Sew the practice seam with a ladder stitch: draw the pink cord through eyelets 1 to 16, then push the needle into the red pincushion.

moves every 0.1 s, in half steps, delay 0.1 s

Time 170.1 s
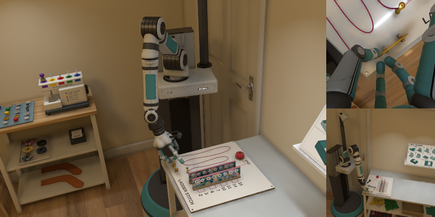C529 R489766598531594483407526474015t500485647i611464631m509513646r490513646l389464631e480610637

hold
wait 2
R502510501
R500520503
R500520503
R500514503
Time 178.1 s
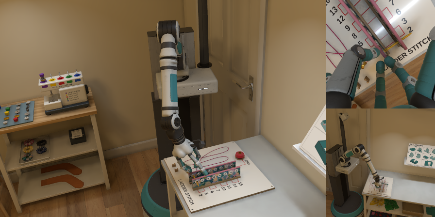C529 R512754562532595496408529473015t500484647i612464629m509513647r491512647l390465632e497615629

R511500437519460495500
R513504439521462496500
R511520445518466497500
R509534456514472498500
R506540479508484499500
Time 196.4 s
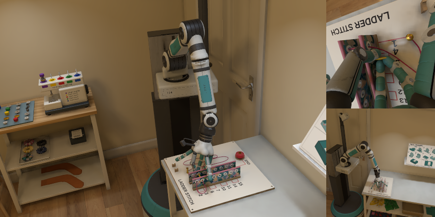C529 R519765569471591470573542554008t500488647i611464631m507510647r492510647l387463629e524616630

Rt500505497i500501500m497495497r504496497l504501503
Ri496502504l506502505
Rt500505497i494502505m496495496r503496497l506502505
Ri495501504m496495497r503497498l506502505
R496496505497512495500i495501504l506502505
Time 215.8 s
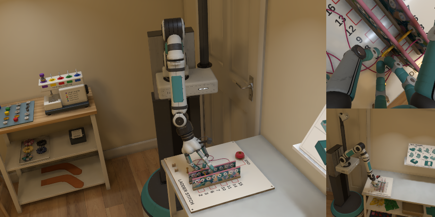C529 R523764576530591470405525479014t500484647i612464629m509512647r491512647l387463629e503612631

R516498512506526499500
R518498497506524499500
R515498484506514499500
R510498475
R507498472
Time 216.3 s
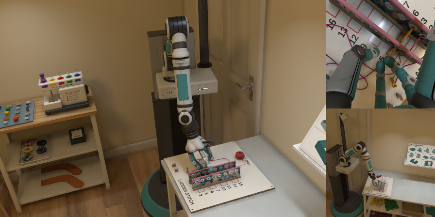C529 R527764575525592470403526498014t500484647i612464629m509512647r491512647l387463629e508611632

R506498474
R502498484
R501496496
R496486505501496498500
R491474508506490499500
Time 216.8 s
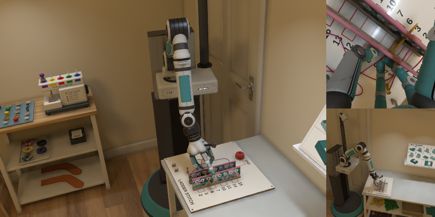C529 R528764571526592471403526497014t500484647i612464629m508512647r491512647l387463629e508613630

R487468510507488501500
R490474500508484499500
R493480487511480499500
R495484481513478500500
R495482481513478500500
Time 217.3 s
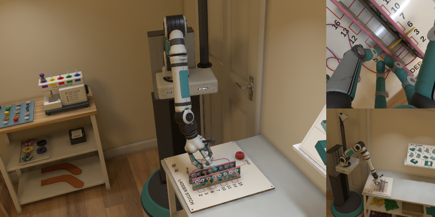C529 R526757570530594483405527485014t500484647i612464629m508512647r491512647l387463629e506610633

R494482482513478500500
R494482482512478497500
R500486472515474497500
R507492449518466497500
R513498436521460496500
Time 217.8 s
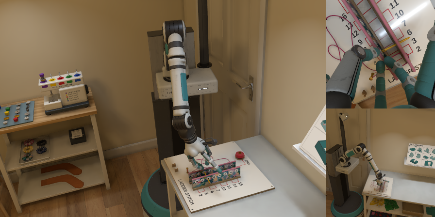C529 R526753563533595503411532467014t500484647i612464629m508512647r491512647l387463629e504614629

R513504436521460496500
R512520443518464497500
R510534455515470497500
R505540478508482499500
R500538497
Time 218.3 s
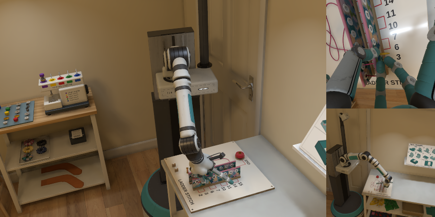C529 R529759549529591531427542446014t500484647i612464629m508512647r491512647l387463629e506640613

R502526507
R507516508
hold
R502500501
hold
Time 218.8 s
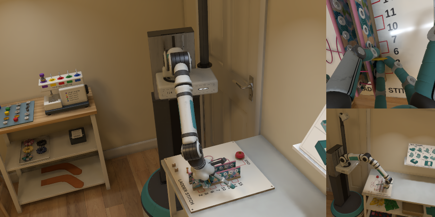C529 R530765549529591531427542445014t500484647i612464629m508512647r491512647l387463629e507645611

hold
Rt500503500m499498500r501498500
Rt500505500m498497500r502497500
Rt500505497i499500501m498497498r502497498l501500501
Rt500502499i501500500m499498499r501498499l499500500
Rt500502499r501499499
Rt500505498i498501502m497497498r503497498l502501502
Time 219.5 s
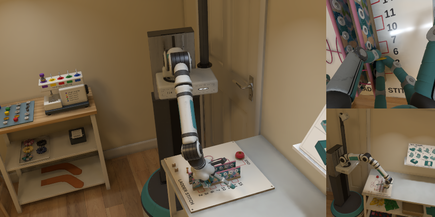C529 R530764549529591530427542445007t500489646i613463629m507510646r493509646l387463629e507645611

R499498502500504500500i495501504m497496498l505502505
R500496497503516505500t500503499i495501504m498497499r502498499l505501504
R500496490507528511500l504501503
R506494479510534510500t500503498i499500501m497497498r502498499l503501503
R508494471508532509500t500504497i500501500m497496497r503497498l506502505
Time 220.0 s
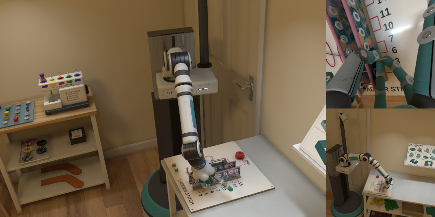C529 R530764548529591530420540456005t500490646i604466637m507509646r493508646l393465634e508646611

R511492460499518504500t500505497i499501501m496496497l506502505
R515490453491504498500t500505497i498501502m496496497r504496497
R514480450483500492500i496501503m496496497
R512470453473500489500i497501502
R510446459457498481500t500504498
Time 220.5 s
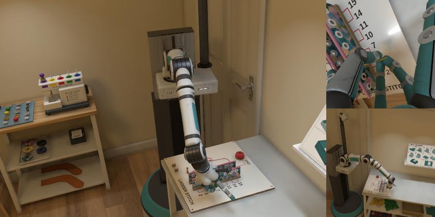C529 R534762536532592523414538467003t500491645i602467639m507508646r494508646l399467639e508652610

R509426463447496476500
R509412463450496483500t500505498r503495497l501500500
R511406463456496488500
R514404463461494492500
R516408467467488494500l504501502
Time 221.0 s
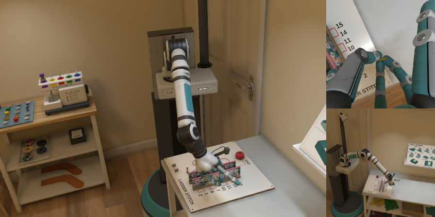C529 R538742523546587485421533448003t500491645i597469642m507508646r494508645l401468640e506630618

R522426482478466498500m495495497r504495497l506502503
R527452501491442508500
R533490529504418521500l505502503
R535518553509400530500t500506497l505502502
R528530568505394532500
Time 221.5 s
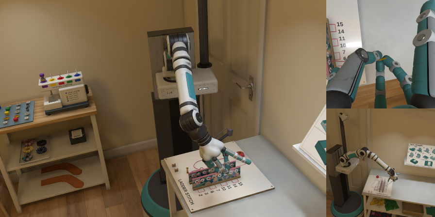C529 R545726522549587493451520415003t500491646i597469642m507508646r494507646l407470643e508629619

R519532576498394532500
R506534582493394528500
R496534586489394524500
R481534585485392519500t500505498
R469536580482392516500t500504498m496496497r504496497
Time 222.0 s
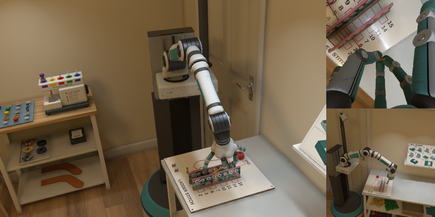C529 R548736543511597521542515411003t500492646i597469642m507508646r494508646l411471645e520631619

R457538573480394512500
R448538566479394507500m497497498r503497498l499500500
R438538555479396501500t500503498i504498497l497499499
R437538544481402498500i505498496l496499499
R445536530484418498500l496499498
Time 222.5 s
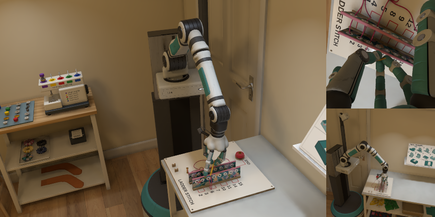C529 R536747561490599499599510487003t500491646i597469642m507508646r493508646l410471644e521614632

R458534518490440497500i506498496l497499498
R477528510494468498500
R492520504t500504498
R498510503i502500499l500500501
R499502502500500500500l501500501
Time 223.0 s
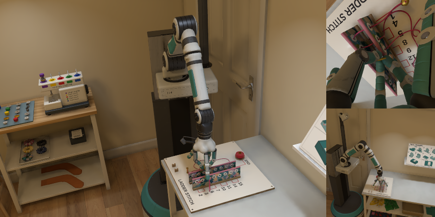C529 R527756565495599487594509533003t500491646i602467639m507508646r494508646l405470642e517612632

hold
hold
Rt500503498m498498498r502498498
Rt500501500m499499500r501499500l499500500
Rt500499500m500501500r500501500
Rm501501500r500501500
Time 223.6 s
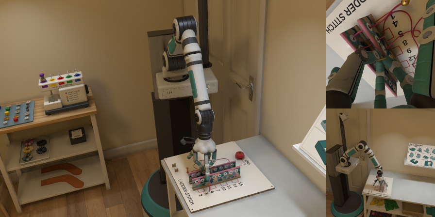C529 R527756565495599487594509533004t500490646i602467638m507507646r493507646l406470643e517612632

Rt500499499r499501499
Rm501502501r499501500
Rt500497500m503504501r498503500
Rt500497500m503505501r499502500
Rm504505501
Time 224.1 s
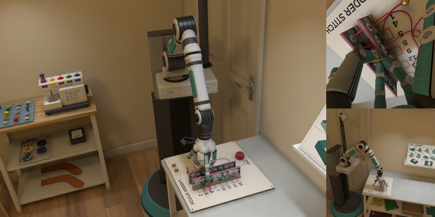C529 R527757565495599487594509533007t500488646i602467638m507508645r491509646l405470643e517612632

Rm504505501r500501500
Rm503504502
Rm503504502
hold
Rm502503502
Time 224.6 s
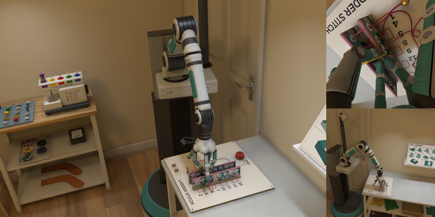C529 R527756565495599487594509533012t500486646i602467638m509511645r491511646l405470643e517612632

R498496499501500498500
R499486489507502498500m502503502
R501478476517506495500m501502502
R503484461530510491500t500499500i504498497m499499500l493497495
R505494453538512487500i507498495m498498499r500501500l490497493
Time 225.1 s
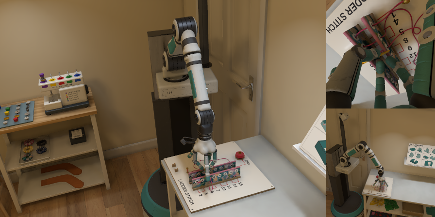C529 R527754562497600493595505532015t500486646i602467638m512514647r491511646l405470643e516613631

R504500450540510486500i508497493r500501501l489496492
R505502455530506488500i505498495l489496491
R504504463519504492500t500500501i505498495m499500500r500501501l491497493
R503502480508502496500l494498495
Rl497499497
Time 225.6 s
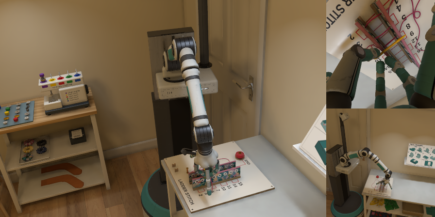C529 R529754550508597523596487523015t500485646i610464631m510513646r491512647l391464632e513632617

hold
Rl499500499
hold
R499506502500498500500
R501514506500494500500
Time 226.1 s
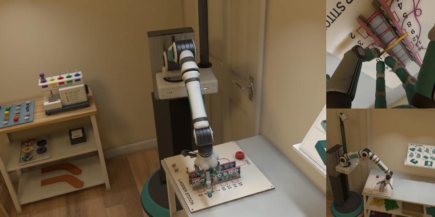C529 R530755549508597524596486522015t500485647i612464629m509513647r491512647l387463629e513634617

R501516506
R500512503
R499506502
hold
hold
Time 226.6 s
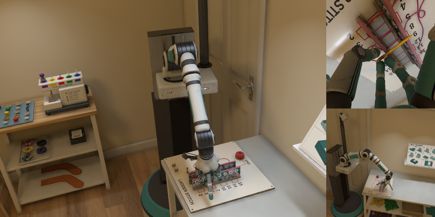C529 R530758550508597524596486525014t500485647i612464629m509513646r491512647l387463629e514636616

Rt500502500m499499500r501498500
Rt500505500m498496500r503496500
Rm498496500
Rt500504498m498497499r502497498l501500501
Rt500507496i496501503m496495497r504494496l505502504
Rt500501500i501500500m499499500r501499500l500499500
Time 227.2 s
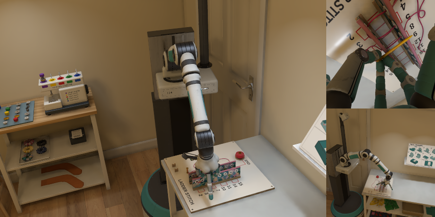C529 R530758550508597524596486525006t500490646i612464629m507509647r493509647l388463629e514636616

R500496500r501500500l499500499
R506484492497500508500t500503498i501500500m498497498r502498498l499500500
R518476484492500519500t500506496i494502505m496495496r504495496l505502505
R539478467486500540500t500504497i494502505m497497497r503497497l506502505
R556490452482500555500t500504498i494502505m497497498r503497498l506502505
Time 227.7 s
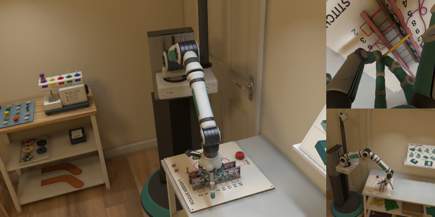C529 R533755547497598520597498525004t500491646i609465633m507508646r493508646l390464632e517635616

R557508451480498551500t500506497i497501502m496496497r504496497l506502505
R541524461484498539500t500508496i498500501m495494497r505494497l506502505
R519534477491500521500i499500501l506502504
R503534490m495495497r504495497l503501502
R498520499t500506497i502500499m496496497l502501501
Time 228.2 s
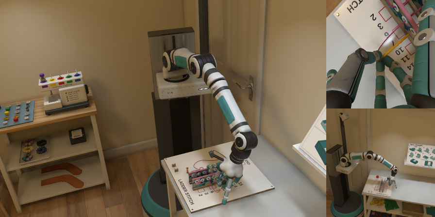C529 R543760536463593509591534523004t500491646i599468641m507508647r494508646l400468640e533652615

Rt500504498i502500499m497497498r503497498l503501502
Rt500503498i503499498m498498498r502498498l502501501
R499498502t500503499i504498497m498498499r502498499l500500499
Rt500502499i505498496m498499499r502499499l498499498
Ri505498496l495498496
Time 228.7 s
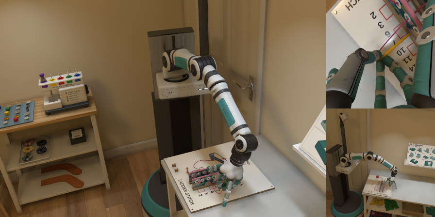C529 R543762536464593508591534523005t500490647i603467638m507509647r493508647l402468641e534654614

Ri505499496l494498496
Rt500502499i505499496r501499499l494498496
Ri504499496m499499499l495498496
R496498505502500497500t500501499l496498497
R493500509512504489500i503499497l496499497
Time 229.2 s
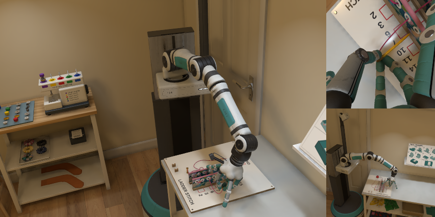C529 R543762536464593508591533524006t500490647i607466634m507509647r493509647l394466635e534654614

R489502514520506485500
R489504520517502491500t500503499m498498499r502498499
R490506528511500499500t500504498i503499497m497497498r503497498l502501502
R490504535509500502500i501499499l505501504
R489502537509500502500l505502504
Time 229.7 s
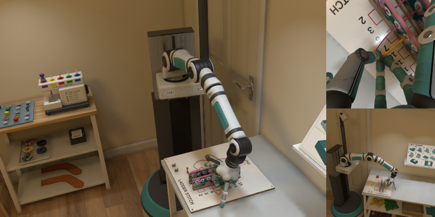C529 R541763541470593521594524525005t500490646i606466635m507509647r493508647l392465634e531656613

R488502534t500503499m498498499r502498499l503501502
R489500530503500500500
R490498525t500502499
R491498521i503499497l499499499
Rm498499499r502499499l498499498
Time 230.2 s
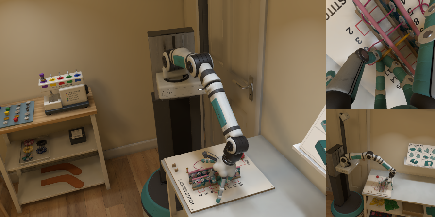C529 R539764549470592525594524526005t500490647i605465636m507509647r493508647l396466637e530650614

Rt500502499i504499496l497499498
R499498502r501499499l496499497
Ri506498495
Rt500501499m499499499l498499498
Rt500499500i506498495m500501500r500501500l497499498
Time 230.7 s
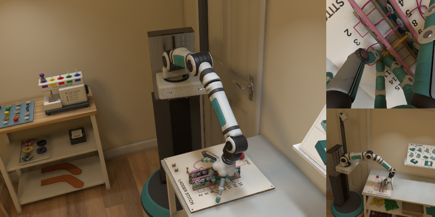C529 R538764550470592525594524526006t500490647i607465635m507509647r493509647l392465633e530649615

Rt500496500i504499496m501503500r499503500l496499497
Rt500495500i503499497m502503500r498504500l496499497
Ri503499497
hold
hold
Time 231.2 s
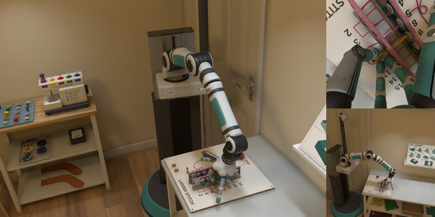C529 R538764550470592525594524526014t500485647i610464631m509512647r491512647l388464630e530649615

Ri503499497
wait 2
R501498496
R503498480
R505498468499506502500
R496498469499520502500
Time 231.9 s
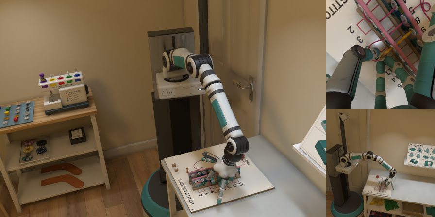C529 R539764547470592525594524525015t500484647i612464630m509512647r491513647l388464630e530651614

R487498482497530500500
R480496499496530502500
R480494515498524503500
R484496526
R488498531
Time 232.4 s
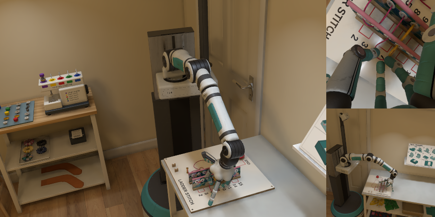C529 R536764545474592530596526503015t500484647i612464630m509512647r491513647l388464630e527656612

R489498533501500498500
R492498527
R494498513
R500490503497498500500
R507474495494490501500
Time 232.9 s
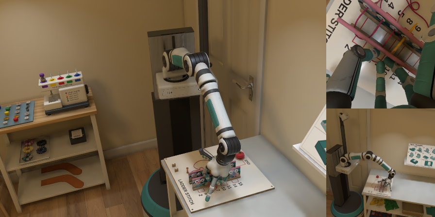C529 R534764551475592530597526503015t500484647i612464630m508512647r491513647l388464630e526649613

R511460499487480500500
R509458517482468501500
R506462538476460501500
R503466548475456503500
R494480559476454504500
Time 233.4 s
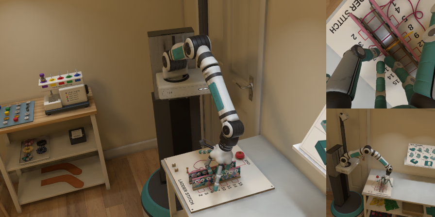C529 R537755555469595507593529524015t500484647i612464630m509512647r491513647l388464630e529631622

R484494572476454504500
R481502575476456504500
R485516564479464504500
R489532553485470503500
R494540531492480501500
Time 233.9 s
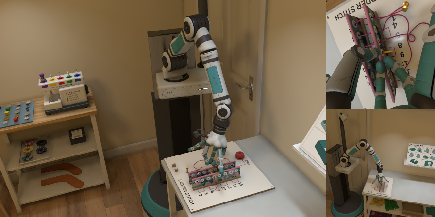C529 R534755571469591473576540551015t500484647i612464630m509512647r491513647l388464630e530612637

R495542509
R493534499
R490520497
R491506498
hold
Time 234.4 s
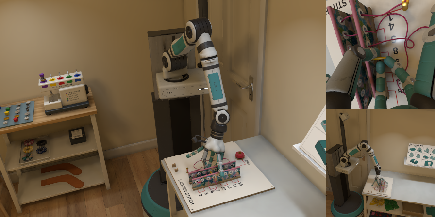C529 R532764573471591470573542554015t500484647i612464630m509512647r491513647l388464630e531616634

hold
Rt500501500i501500499m499499500r501499500
Rt500505500m497496500r503496500
Rt500505500r503495500
Rt500502499m498498499r502498499
Rt500505497i500500499m496495497r504495497l501500501
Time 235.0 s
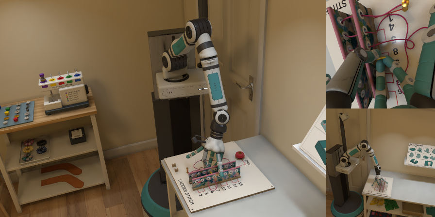C529 R532764573471591470573542554008t500488647i611464631m507509647r493509647l388464630e531616633

Rt500508495i497501503m495493495r505494495l505501504
Rt500507496i494502505m495494496r504495496l507502506
R496498505497512495500t500506497i494502505l506502505
R494498511493526489500i495502504l506502505
R491496521492532488500t500506497i496501503m495494496r504496497l506502505
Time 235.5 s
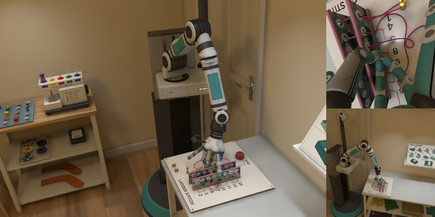C529 R532764573471591470577541549003t500490645i604466637m506508646r494507645l395466636e531616633

R491494531493534489500i497501502l506502504
R488492541497522495500l503501502
R483490550504508501500i499500501l502501501
R482486555512502504500i497501502l503501502
R482478555519500508500
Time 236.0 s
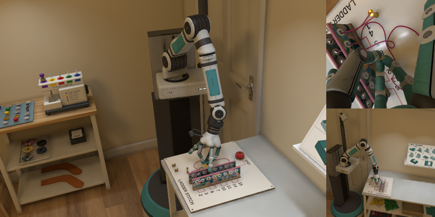C529 R529763584470592474587538532003t500490646i600468640m507507646r494507645l401468640e530612637

R483466548527500511500i498500501r504495497l504501502
R485454544536500513500
R488444544540504511500i499500501
R487428548542512505500i498501501l503501501
R490416548540522498500i499501501
